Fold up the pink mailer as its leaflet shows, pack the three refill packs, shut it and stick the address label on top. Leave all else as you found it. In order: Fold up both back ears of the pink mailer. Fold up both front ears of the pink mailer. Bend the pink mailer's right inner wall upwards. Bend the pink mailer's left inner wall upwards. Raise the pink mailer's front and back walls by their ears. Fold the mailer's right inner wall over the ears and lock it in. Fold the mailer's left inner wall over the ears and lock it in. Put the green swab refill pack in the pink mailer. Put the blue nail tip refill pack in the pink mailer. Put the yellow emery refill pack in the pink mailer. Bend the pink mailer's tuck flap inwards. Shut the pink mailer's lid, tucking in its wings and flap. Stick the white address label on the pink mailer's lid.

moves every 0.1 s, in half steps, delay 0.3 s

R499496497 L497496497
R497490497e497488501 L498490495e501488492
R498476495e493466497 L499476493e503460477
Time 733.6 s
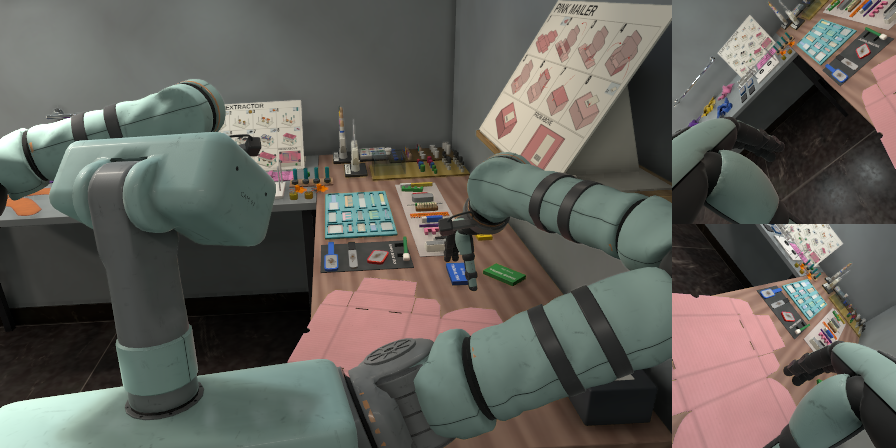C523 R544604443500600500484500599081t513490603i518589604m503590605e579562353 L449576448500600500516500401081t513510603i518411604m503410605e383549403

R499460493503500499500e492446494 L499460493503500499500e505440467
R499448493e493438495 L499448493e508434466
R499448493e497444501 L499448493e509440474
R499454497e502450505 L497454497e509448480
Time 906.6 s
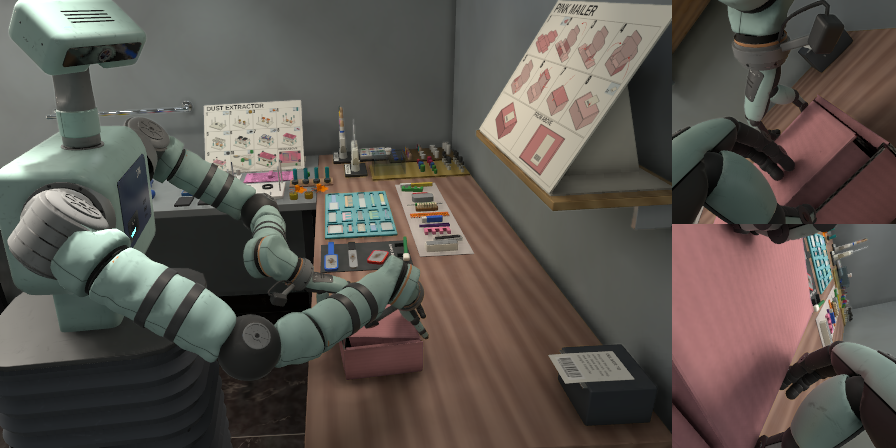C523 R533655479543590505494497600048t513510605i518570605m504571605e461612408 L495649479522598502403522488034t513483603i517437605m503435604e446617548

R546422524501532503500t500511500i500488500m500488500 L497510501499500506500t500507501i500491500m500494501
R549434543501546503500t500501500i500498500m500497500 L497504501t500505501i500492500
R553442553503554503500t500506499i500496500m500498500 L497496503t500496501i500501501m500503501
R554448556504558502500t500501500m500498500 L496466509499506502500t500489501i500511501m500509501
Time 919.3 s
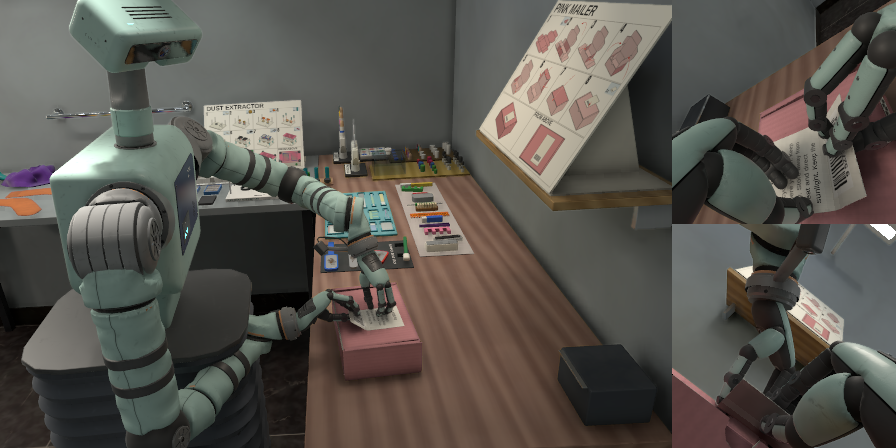C523 R499648484587545520546411500003t512529604i517542606m503545604e424647405 L511651490499600502440498580018t513476605i517447605m503445605e465610573

R460494496 Li500491502m500497501
R455490494 Li500489502
R452486495t500502499m500501500 Li500488502m500496502
R467488496 Lt498500500i499488502m500496502
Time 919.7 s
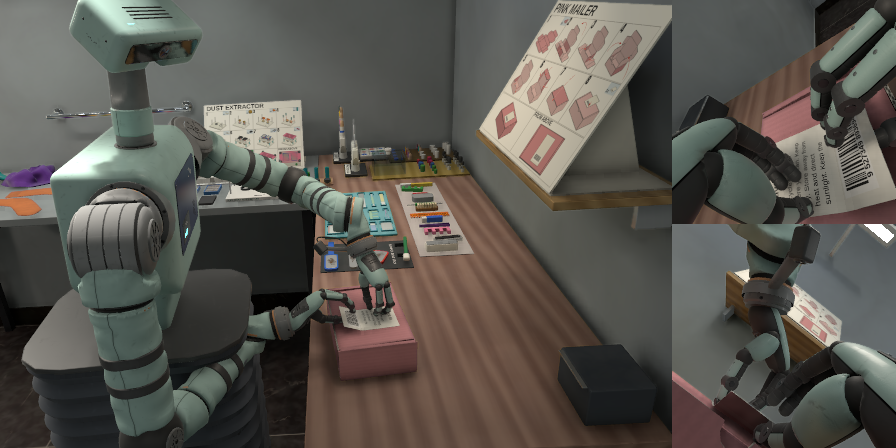C523 R495648483587545520546411500018t513521605i517551605m503552605e421647404 L511651490498600502441498581015t513476605i518451604m503447604e465610573

R484492497t500504499 Li499488502
hold
Rt500505499 Li499489502
Rt500505499 L501510503m500496501
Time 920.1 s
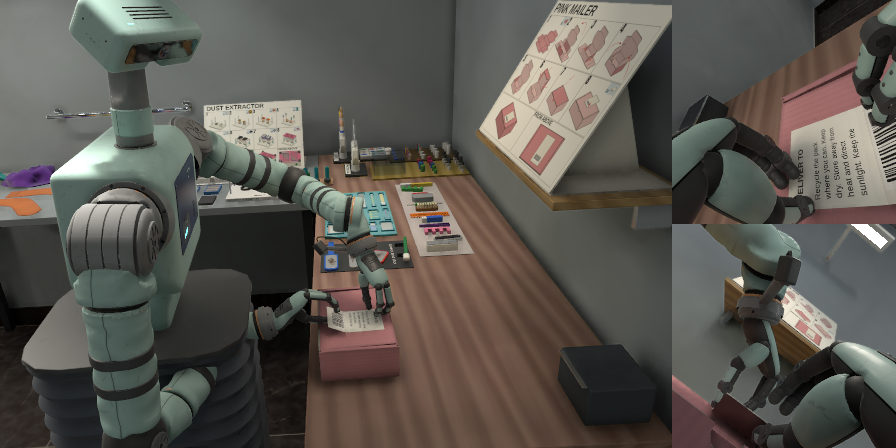C523 R488647482587545520546411500020t513520605i517552605m503553605e416647402 L511651490498600502441498581018t514477605i518447605m504446605e465610573

R499498497t500504499 L496498500i499489502
R503500497t500501500 L484488497502502501500i500489502
Rt500501500 L457490488502508501500m499500500
Rt500501501 L436498481502512501500i501503500m500502500
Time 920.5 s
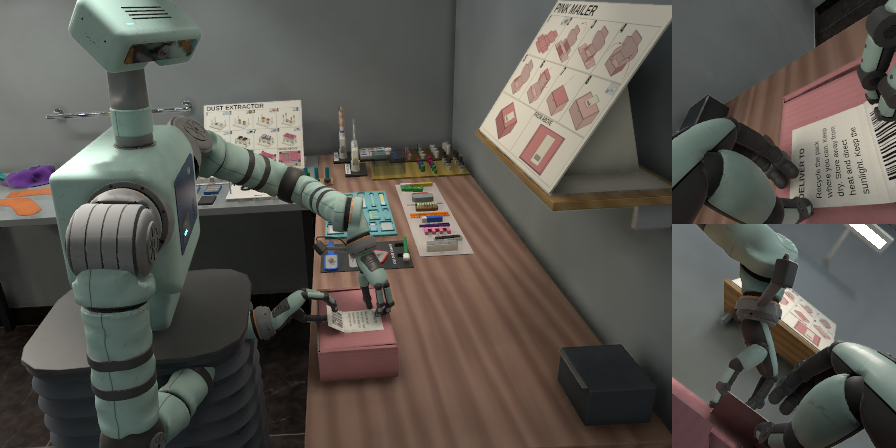C523 R487646482587545520546411500017t513524604i517552605m503553605e416647402 L511651490499600502441498581019t512477605i518446605m504445605e465610574

L450508485i500508499m500503499
L476516494i500509498
L494518499
L501518503i500504499
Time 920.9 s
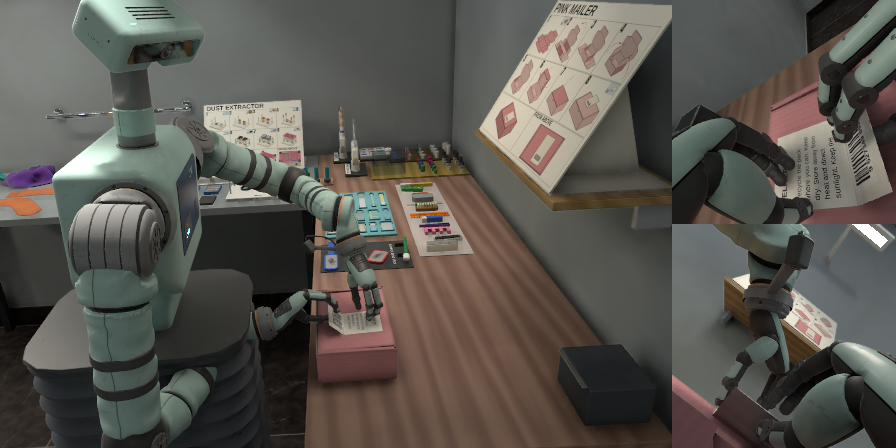C523 R488647482587545520546411500015t513525604i517552605m503553605e416647402 L503650488498600503445497583025t512477605i518436607m503442606e464610574

R498498499
R494496499 L502516505t500499500i500499501
R489496500 Lt501494499i500501501m500500501
R487496501 L502516505t501490497i500503499m500501500
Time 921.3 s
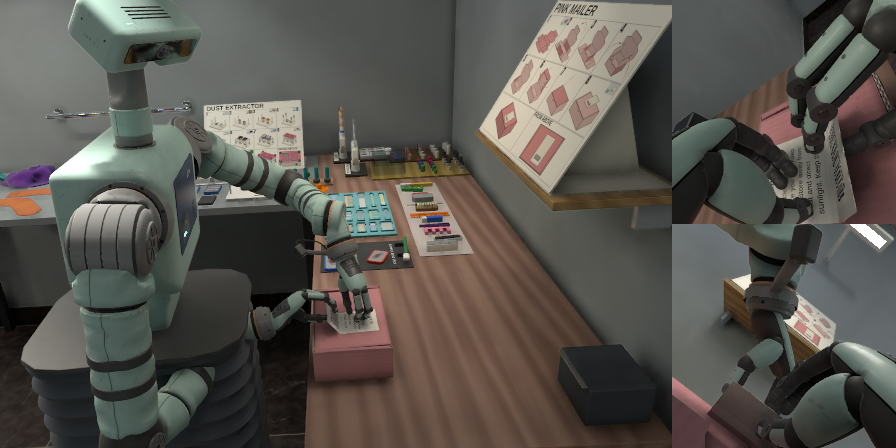C523 R487646482587545520546411500014t513526605i517552605m503553605e416647402 L500651487499600502446498584019t512477605i517445604m504446604e463612574

R487496501 Lt501492498i500503500
R485498500 Lt500504501i500498501m500497501
R480498500 Lt499508502i500496502m500495502
R480496500 Li500495503m500494503
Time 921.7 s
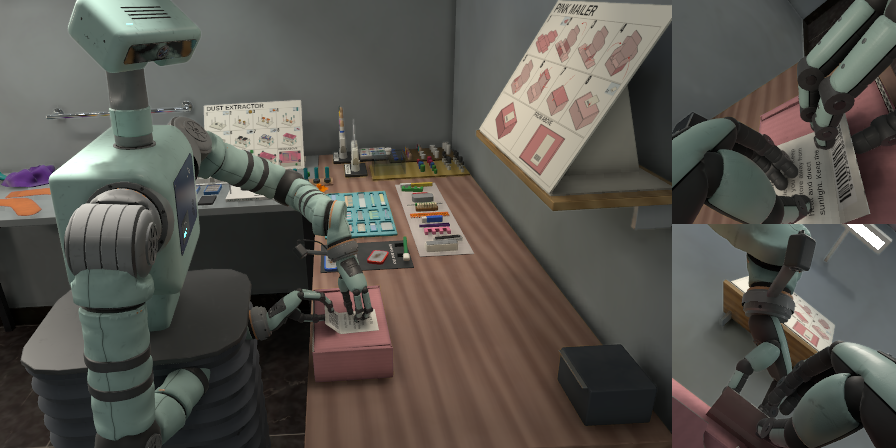C523 R485646482587545520546411500014t513526605i517552605m503553605e414647401 L500651487499600502446498584013t513472604i518446604m504447604e463612574

Lt499508502m500494503
Lt499507501i500495503m500494503
Lt500502500i501494502m500494502
Lt500499500m500494502
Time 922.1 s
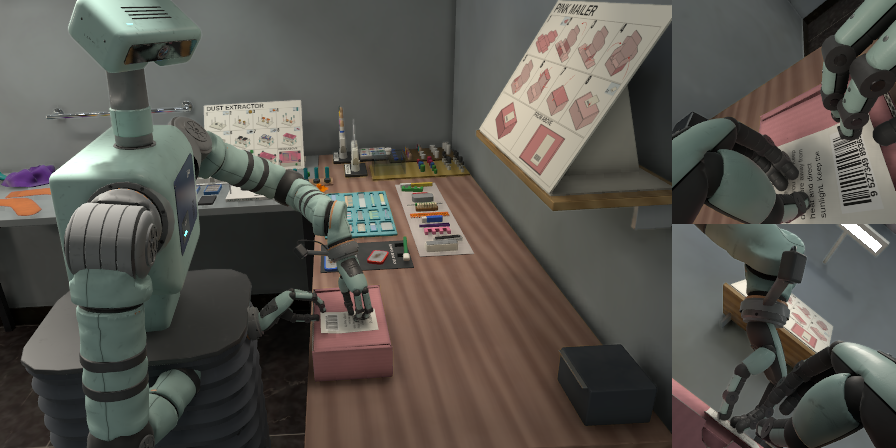C523 R481646482587545520546411500014t513526605i517552605m503553605e412646401 L500651487499600502446498584013t513473604i517448604m504448604e463612574

Li501493502m499494502
Lm499494502
Li500492501
R504500500 Li500492501m500494502
Li500491501
hold
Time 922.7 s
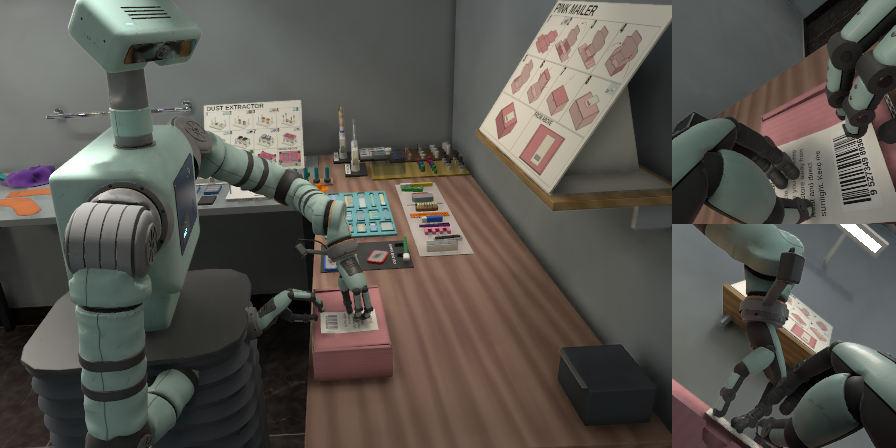C523 R481646482587545520546411500014t513526605i517552605m503553605e412646401 L500651487499600502446498584019t512477605i518447605m503445605e463612574

R503498499 Lt500500499
Li500491502m500495503
R506496496497504507500t500501499i500499500m500499500
R511490490491512526500t500506499i500498500e492502514
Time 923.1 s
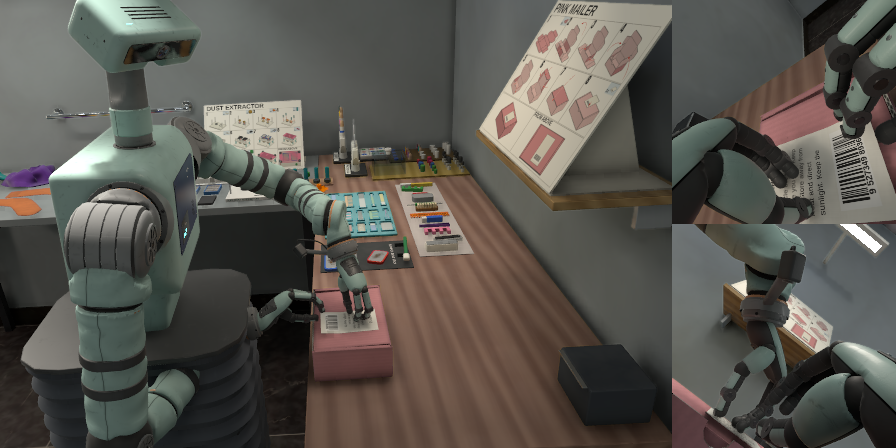C523 R481646482587545520546411500014t513526605i517552605m503553605e412646401 L500651487499600502446498584019t512477605i518446605m503444604e463612574

R519488486485516539500t500502500i501500500e496504524
R531492489485514539500t500501500i500499500e496504535 Li501490503m500495504
R541502491489510530500t500505498i500496499m500497499e501504538
R553516494495506517500t499500500i500501500m501500500
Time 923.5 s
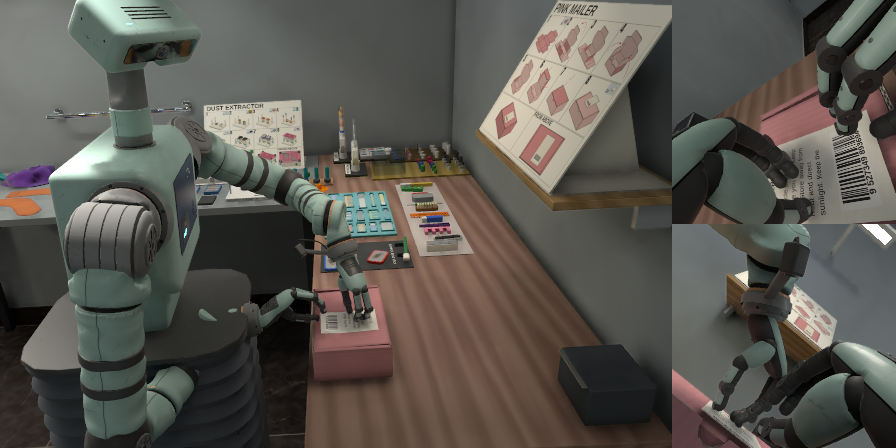C523 R482645481584553515553415500012t513527604i517551605m503552605e411647402 L500651487499600502446498584019t513477604i518446605m503444604e462612574

R554526497497502507500t500503500i500499500m500499500 L500518504i500489502
R534524497t501506499i500497499m500499500 L496516509503502503500
R510516498t501509497i500494498m500497499 L496516514i500489501
R494506498t500496501i500501501m500500501 L503516514m500498502
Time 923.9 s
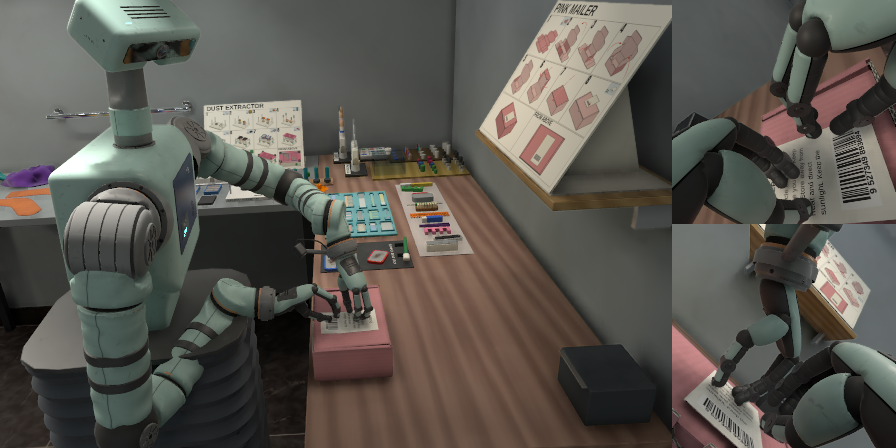C523 R490647479571571504571429502006t513531603i518549605m503551605e412647409 L500651487500600502446498584019t513477604i518446606m503444606e462611574

R486500498m500500501 L513516516
R478498495i500503501 L524516521i500496500m500501502
R475500493t499493502 L529516523t500500501i500498500
R475502493t499493502 L529516523i500499500m500501501
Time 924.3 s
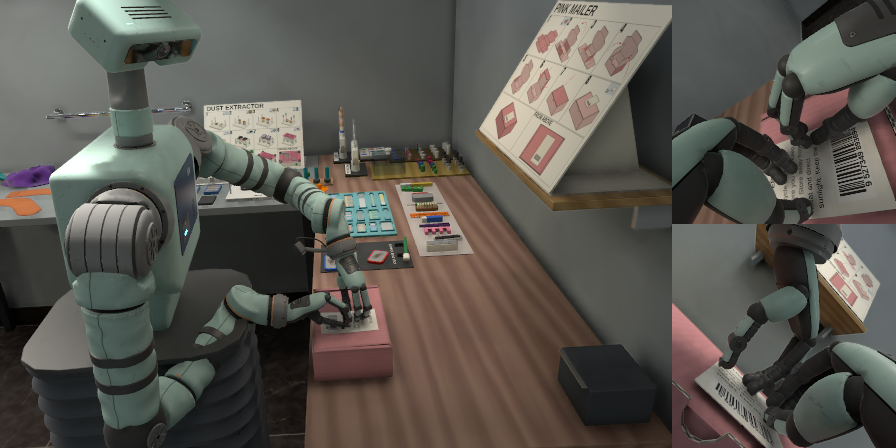C523 R494651478570572503572430503000t513536602i518546604m503549604e414648409 L499651488500600502447498585024t513477604i518440607m504440606e462611576

R480498496t499492502 L525510517i500499500m499500501
R488486502 L515496506i500499500e505498498
R497480516t498492501e504502517 L505486489i500499500
R503484538t499496500e527506533 L496484463i500502500
